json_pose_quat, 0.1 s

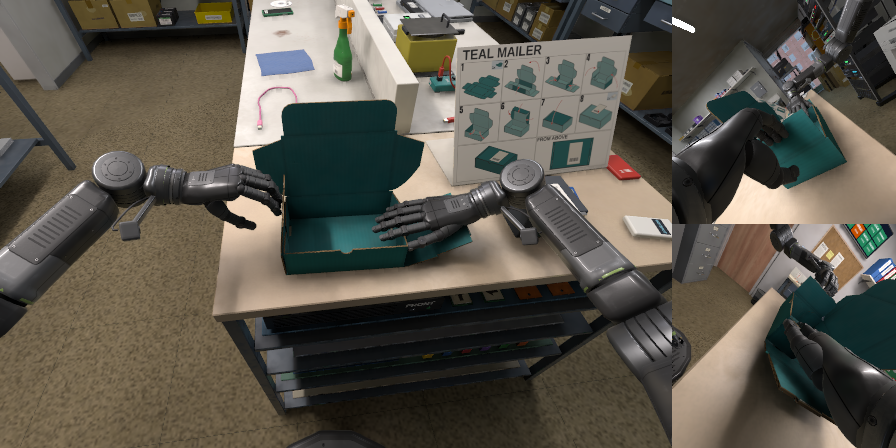R 489 -173 -2, 1 33 -94, -9 94 33, 30, tips 55 103 74, 27 144 96, 4 153 102, -17 145 97, -39 122 86. L 475 134 104, 8 -58 -81, -11 80 -59, 47, tips 15 -16 124, 21 -78 125, 4 -78 125, -12 -79 122, -27 -81 109. Base. Head 0 48. Camera 74 0 542, 66 0 -75, 0 -100 0
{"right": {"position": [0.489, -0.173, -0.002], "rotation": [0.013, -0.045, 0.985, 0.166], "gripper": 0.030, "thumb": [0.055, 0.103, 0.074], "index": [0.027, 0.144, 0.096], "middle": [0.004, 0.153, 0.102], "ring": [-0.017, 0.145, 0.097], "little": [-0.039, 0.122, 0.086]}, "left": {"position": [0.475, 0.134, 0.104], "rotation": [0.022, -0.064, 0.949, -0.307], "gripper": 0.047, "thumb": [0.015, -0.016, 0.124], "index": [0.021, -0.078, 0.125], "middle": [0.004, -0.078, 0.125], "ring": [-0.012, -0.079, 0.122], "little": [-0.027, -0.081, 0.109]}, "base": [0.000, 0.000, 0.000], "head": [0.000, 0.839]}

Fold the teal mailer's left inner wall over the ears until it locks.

{"right": {"position": [0.486, -0.174, -0.018], "rotation": [-0.004, -0.041, 0.989, 0.140], "gripper": 0.014, "thumb": [0.050, 0.105, 0.074], "index": [0.029, 0.136, 0.103], "little": [-0.040, 0.118, 0.091]}, "left": {"position": [0.477, 0.115, 0.099], "rotation": [0.023, -0.064, 0.949, -0.309], "gripper": 0.048, "index": [0.021, -0.078, 0.126], "middle": [0.004, -0.080, 0.126], "ring": [-0.012, -0.079, 0.121]}}
